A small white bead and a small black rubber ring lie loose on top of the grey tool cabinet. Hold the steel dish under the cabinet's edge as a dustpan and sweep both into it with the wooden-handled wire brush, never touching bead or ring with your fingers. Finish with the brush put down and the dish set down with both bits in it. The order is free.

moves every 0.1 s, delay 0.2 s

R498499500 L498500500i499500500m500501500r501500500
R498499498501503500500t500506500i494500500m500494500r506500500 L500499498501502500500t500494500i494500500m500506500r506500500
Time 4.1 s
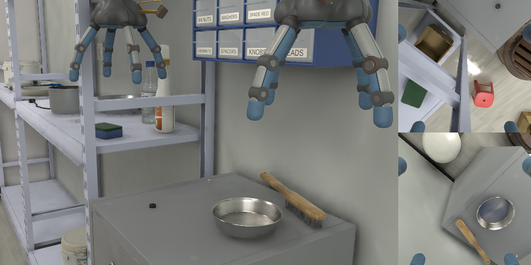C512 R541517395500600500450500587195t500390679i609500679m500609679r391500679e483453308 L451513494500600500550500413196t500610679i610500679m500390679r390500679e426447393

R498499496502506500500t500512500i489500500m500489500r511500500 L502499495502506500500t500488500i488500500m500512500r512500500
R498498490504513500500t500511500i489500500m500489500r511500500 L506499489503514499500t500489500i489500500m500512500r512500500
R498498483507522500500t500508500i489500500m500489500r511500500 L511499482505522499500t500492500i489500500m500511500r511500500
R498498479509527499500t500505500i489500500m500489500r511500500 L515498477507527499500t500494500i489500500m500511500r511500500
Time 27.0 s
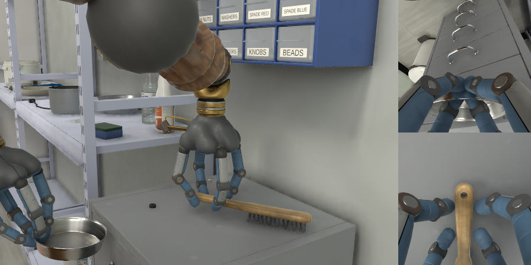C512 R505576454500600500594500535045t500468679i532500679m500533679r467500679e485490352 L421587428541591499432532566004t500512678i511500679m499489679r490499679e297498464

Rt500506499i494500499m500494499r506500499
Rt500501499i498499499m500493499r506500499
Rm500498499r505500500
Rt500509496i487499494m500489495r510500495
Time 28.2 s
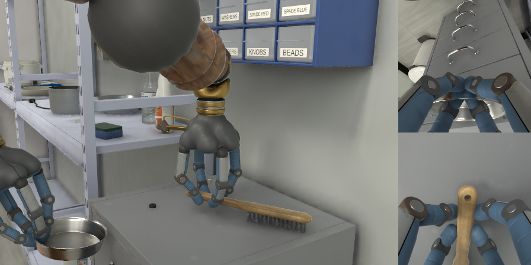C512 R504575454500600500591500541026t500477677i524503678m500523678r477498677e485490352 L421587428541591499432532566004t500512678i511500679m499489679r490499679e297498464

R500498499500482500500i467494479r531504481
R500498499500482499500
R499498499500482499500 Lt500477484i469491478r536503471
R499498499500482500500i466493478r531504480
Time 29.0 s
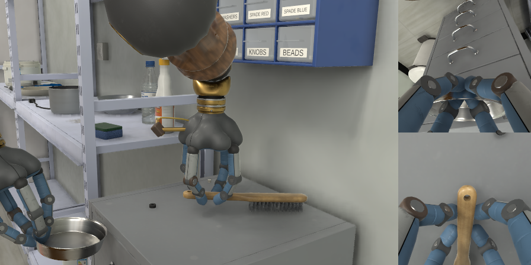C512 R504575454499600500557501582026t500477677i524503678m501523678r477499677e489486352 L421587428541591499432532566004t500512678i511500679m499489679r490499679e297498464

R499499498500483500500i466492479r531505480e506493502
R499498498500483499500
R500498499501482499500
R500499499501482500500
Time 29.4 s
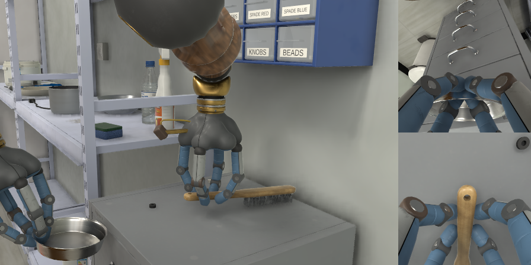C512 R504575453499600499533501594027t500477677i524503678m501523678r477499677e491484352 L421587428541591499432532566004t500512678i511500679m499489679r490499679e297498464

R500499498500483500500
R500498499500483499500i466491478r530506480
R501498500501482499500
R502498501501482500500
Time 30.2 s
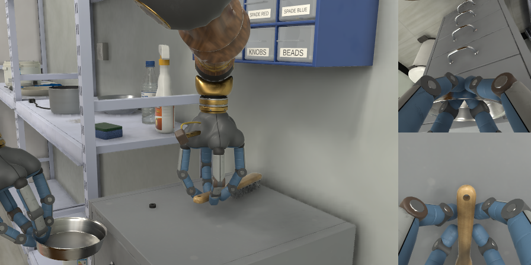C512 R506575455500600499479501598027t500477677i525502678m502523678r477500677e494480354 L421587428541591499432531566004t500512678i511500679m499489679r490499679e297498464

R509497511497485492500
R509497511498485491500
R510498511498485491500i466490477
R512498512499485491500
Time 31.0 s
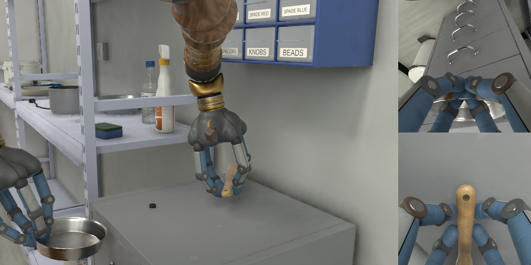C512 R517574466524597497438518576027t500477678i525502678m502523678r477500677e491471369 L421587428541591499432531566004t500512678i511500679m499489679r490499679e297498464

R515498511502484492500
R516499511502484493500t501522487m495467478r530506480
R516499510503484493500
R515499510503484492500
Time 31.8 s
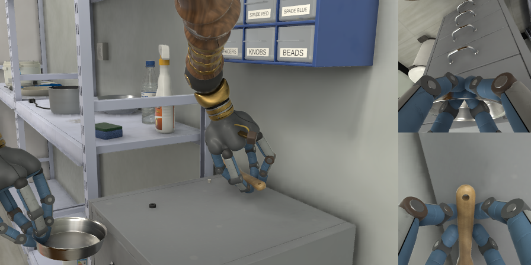C512 R531574478542589517414533540027t500477678i525502678m502523678r477500677e492468371 L421587428541591499432532566004t500512678i511500679m500489679r490499679e297498464

R512499504504483496500t501522488m494467478e509498488
R511499502504483497500t501522488e510497487
R508500500504484498500t501522487e509499486
R506500498504486498500t501522487
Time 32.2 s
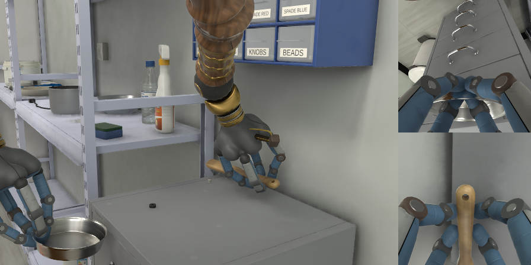C512 R537575481542585532409538518027t500477678i525501678m502523678r477500677e496467367 L421587428541591499432532566004t500512678i511500679m500489679r490499679e297498464

R503500497503488498500t501522487
R502500497503492499500t501522487m493467478r529506481
Rt502522487
R499499498501499501500t502522487
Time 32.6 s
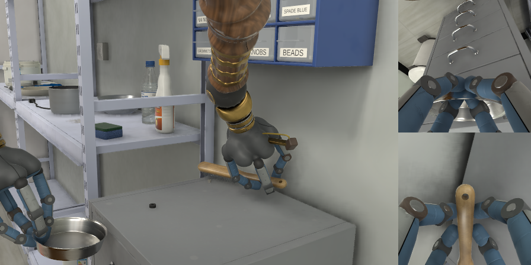C512 R539575481538582543409541501027t500476678i525501678m502523678r477500677e500467361 L421587428541591499432531566004t500512678i511500679m500489679r490499679e297498464

Rt502522487i465490477
Rt502522487
R499499497t502522487 L500499500500500501500
R498500492500501502500t502522487m492467478 L503499503498500504500
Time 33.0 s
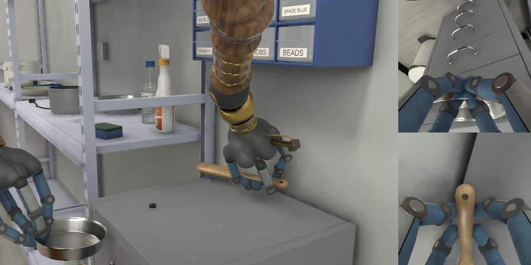C512 R539575481536582544409541499027t500476678i525501678m502523678r477500677e500467359 L421587428541591499432532566004t500512678i511500679m500489679r490499679e297498464

R497500488499502503500t502522487 L505499504497500505500
R495499488498501504500t502522487 L504498503498501503500
R492498489497500504500t502522487 L503499502
R489498488496500504500t502522487
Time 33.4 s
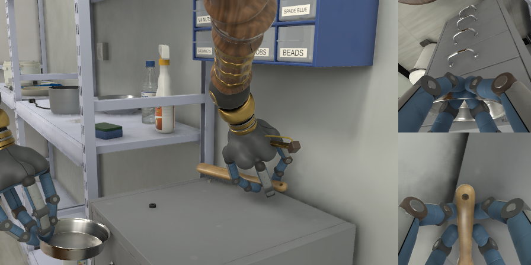C512 R538576478535584542408539500027t500476678i525501678m502523678r477500677e501467357 L422587430536593495430530565004t500512678i511500679m500489679r490499679e300499465

R488498487496500504500t502522487i465489477
R488497486495500505500t502522487
R488497486494500506500t502522487
R488498487494500506500t502522487
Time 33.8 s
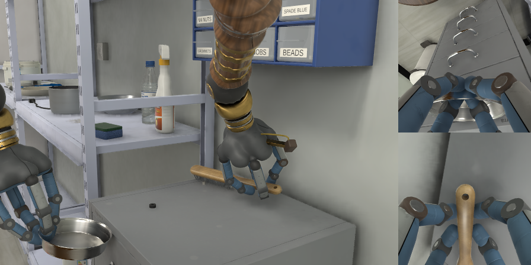C512 R534576474531587538406534498027t500476678i525501678m502523678r477500677e503466355 L423587431535593495431530566004t500512678i511500679m500489679r490499679e301500466

R488498487494500506500t502522487m492467478
R488497486494500506500t502522487 Lt500478485i469490478r535504472
R488497485494500506500t502522487e503494502
R488498485494500506500t502522487m491468478
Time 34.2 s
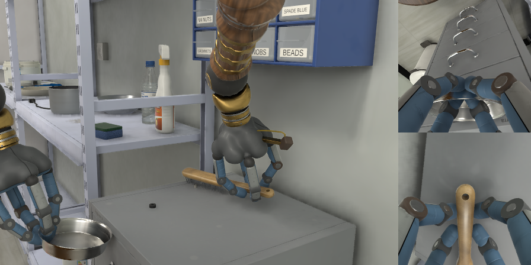C512 R529576468524593529404527496027t500476678i525501678m502523678r477500677e505464354 L423587431535593495431530566004t500512678i511500679m500489679r490499679e301500466

R488499486495500506500t502522487
R488499486495500506500t502522487
R488498486494500506500t502522487
R488498486494499506500t502522487
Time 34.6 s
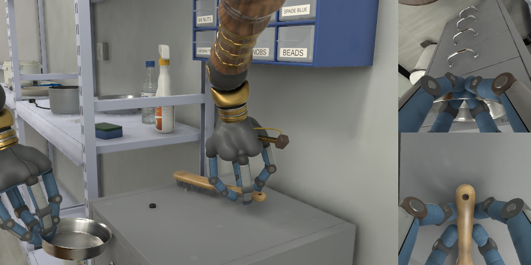C512 R524576462517596521402519494027t500476678i525501678m502523678r477500677e506462353 L423587431535593495431530566004t500512678i511500679m500489679r490499679e301500466

R488499486494500506500t502522487
R488499486494500506500t502522487
R487499486494500506500t502522487
R487499486494500505500t503522487i465488477e499498505
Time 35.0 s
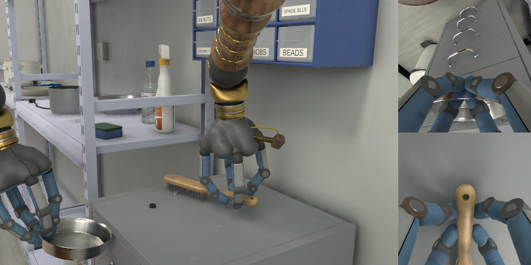C512 R518576455508599510401509492027t500476678i525501678m501523678r477499677e507462353 L423587431535593495431530566004t500512678i511500679m500489679r490499679e301500466

R488499486495500505500t503522487
R488499485497500504500t503523487
R486499483498500503500t503523487
R485499483t503523487
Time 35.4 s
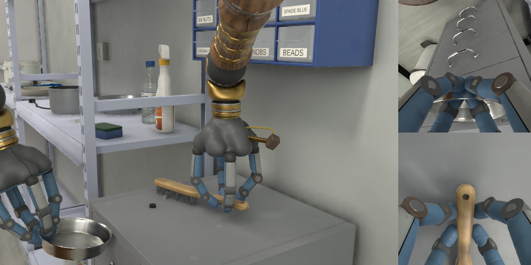C512 R512576449501600502400501492027t500476678i525501678m501523678r477499677e507461353 L423587431535593495431530566004t500512678i511500679m500489679r490499679e301499466

R486499483t503523487
R485499483t503523487r529508481e506498488
R485498483t503523487e505499488
R486498484t503523487m491468479
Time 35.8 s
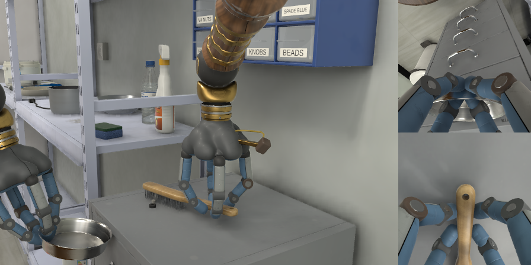C512 R507576442500600500400500492027t500476678i525501678m501523678r477499677e508462347 L423587430535593495431530566004t500512678i511500679m500489679r490499679e301499466

R485499483t503523487
R485499484t503523487i465487477
R486499483t503523487
R486499483t503523487
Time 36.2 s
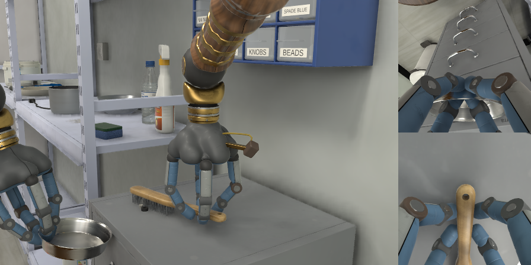C512 R500576434500600500400500492027t500476678i525501678m501523678r477499677e511462341 L423587431535593495431530566004t500512678i511500679m500489679r490499679e301499466

R486499483t503523487
R485499484t503523487e503499490
R486499483t503523487
R486498484t503523487
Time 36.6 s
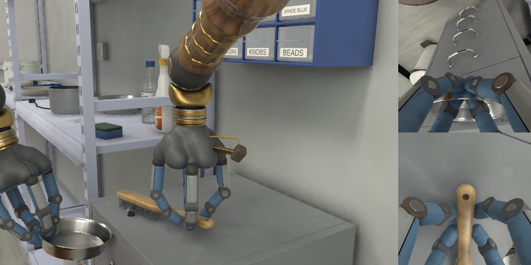C512 R494576427500600500400500492027t500476678i525501678m501523678r477499677e512463334 L423587430535593495431530566004t500512678i511500679m500489679r490499679e301500466

R486499485t503523487
R487499486t503523487
R489499487t503523487
R491499488t503523487
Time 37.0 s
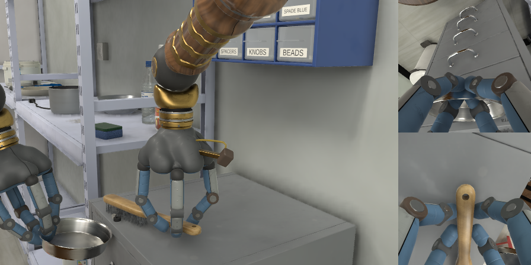C512 R488576421500600500400500492027t500476678i525501678m501523678r477499677e513463329 L423587430535593495431530566004t500512678i511500679m500489679r490499679e301500466

R492499491t503523487
Rt503523487
Rt503523486i465486476
Rt503523486r529509481
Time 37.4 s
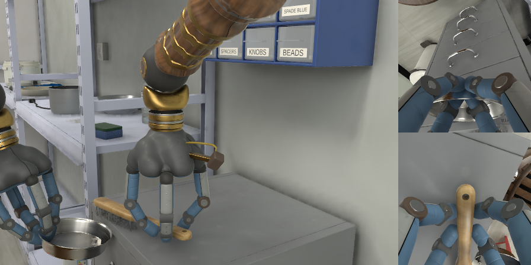C512 R485576417500600500400500492027t500476678i525501678m501523678r477499677e513463326 L423587430535593495431530566004t500512678i511500679m500489679r490499679e301500466

Rt503523486
R501498499t503523487m490468479 L498497498
R504496501501501500500t503523487 L495492496
R509495504501503500500t503523486 L494484496
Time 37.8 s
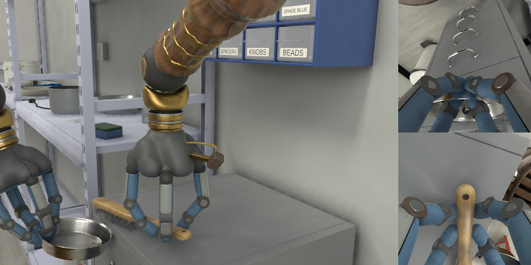C512 R485576417500600500400500491027t500476678i525501678m501523678r477499677e513463326 L423587430535593495431530566004t500512678i511500679m500489679r490499679e301500466

R516495507500504500500t503523486 L496473497501500499500
R522497511500506500500t503523486 L501464500501500498500
R526498514501507500500t503523486e500497510 L508461505501500498500
R527498514501507500500t503523487 L518468511501500498500
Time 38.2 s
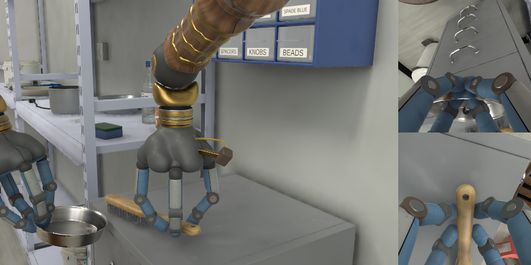C512 R489575419500600500400500495027t500476678i525501678m501523678r477499677e513463326 L421580429536593496431530566004t500512678i511500679m500489679r490499679e299498466

R529498515501508500500t503523486 L531484518501500498500
R528499515501508501500t503523487 L540498524501500498500e531518499
R528499515501507500500t504523487 L544503526501500498500e534519498
R527499515501507500500t504523487 L542503526502499498500e533518495
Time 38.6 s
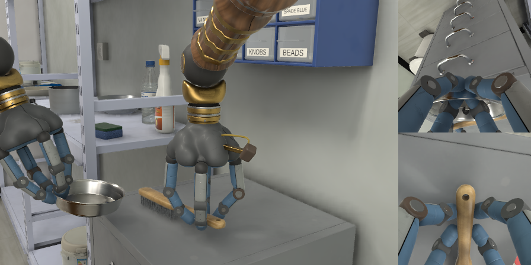C512 R501575426500600500400500507027t500476678i525501678m501523678r477499677e513462331 L429567435538592497432531566004t500512678i511500679m500489679r490499679e303500467

R523500515501507500500t504523486 L539503524502499497500e531516493
R519501511501506500500t504523486 L534504520e527514493
R513501507501504499500t504523486 L523507514501500498500
R508501503501502499500t504523486i465485476 L513510508i470489478m507538470
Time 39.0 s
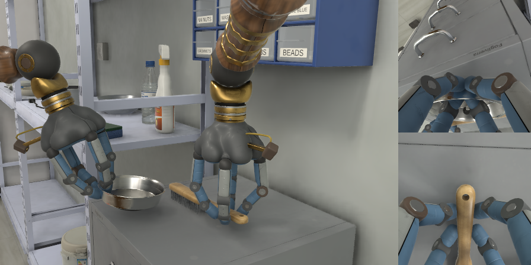C512 R514575434500600499402500519027t500476678i525501678m501523678r477499677e511462338 L450570448540591498432531566004t500512678i511500679m499489679r490499679e317508465

Rt504523486 L505512503
Rt504523486 L501512500
Rt504523486r529510481 L500511499
R499499499501500500500t504523486 L499509499
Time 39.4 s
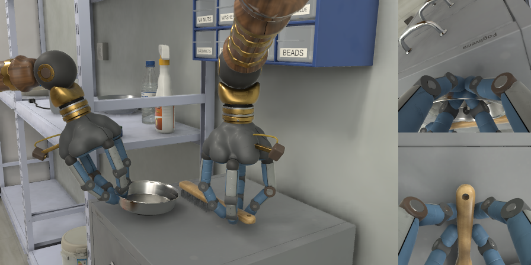C512 R517576436500600500402500521027t500476678i525501678m501523678r477499677e510463340 L455574451541591498432531567004t500512678i511500679m500489679r490499679e323511463

Rt504523486 L499504499
Rt504523486
Rt504523486
Rt504523486m489469479
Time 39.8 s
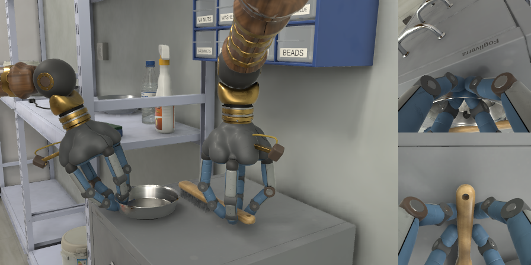C512 R517576436500600500402500521027t500476678i525501678m501523678r477499677e510463340 L455578451542591499433532567004t500512678i511500679m500489679r490499679e322511463

R499499499500500500500t502514493i477495487m493480489r518504490 Lt500486492i480493488m504524484r522503485
Rt500502499i496498499m499496499r503501499 Lt500498499i496499498m501505498r504501498
Rt500499500i501500500m500501500r499500500 L500499499t500501500i501500500m500499500r499500500
Rt500499500i501499500m500501500r499501500 L500498499t500501500i501499500m500499500r499500500
R500499499t500499499i501499499m500502499r499501499 Lt500501499i502499499m501498499r499500499
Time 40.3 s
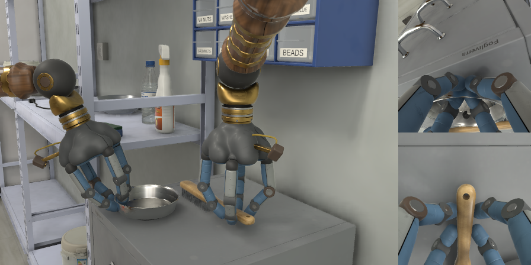C512 R517576436500600500402500521029t500475679i526502679m501524678r476498678e510463340 L455578451542591499432532567006t500514679i512501679m499488680r489499679e322511463

Rt500498499i502499499m499502499r498501499 Lt500502499i502499499m501498499r499500499
Rt500492500i507498500m499508500r492502500 Lt500507499i509499499m501493499r492501499
Rt500485500i515497500m499515501r484502501 Lt500515500i516499500m501488500r485501500
Rt500483500i518498500m499518501r480502501 Lt500517501i520499500m501484501r481501500
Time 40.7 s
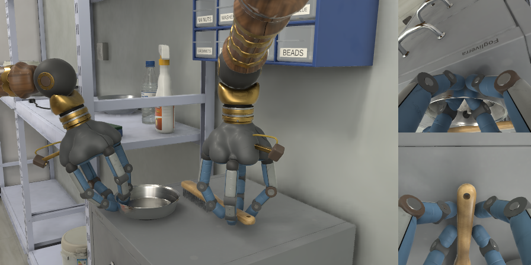C512 R517576436500600500402500521034t500472678i528502678m501526678r473498677e510463340 L456578451541591499432532567012t500516678i514501679m499485679r487499679e322511463

Rt500486500i515499500m499516501r484501501 Lt500516501i517500501m500483501r482500501
R499497499r491500501 L499498499t500508500m500488500
R499493499 L498495499r494500500
R500488499 L497490499i501500500
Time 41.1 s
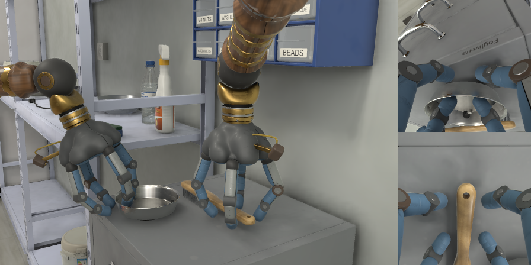C512 R517576436500600500402500521072t500453678i546500678m500545679r453500679e510463340 L456578451541591499432532567048t500536679i534500679m500468679r467500679e322511463

R500483499 L496484499
R499479499 L495480499
R497477497e506487497 L492479498e497496506
R495475496 L489478498e494494507
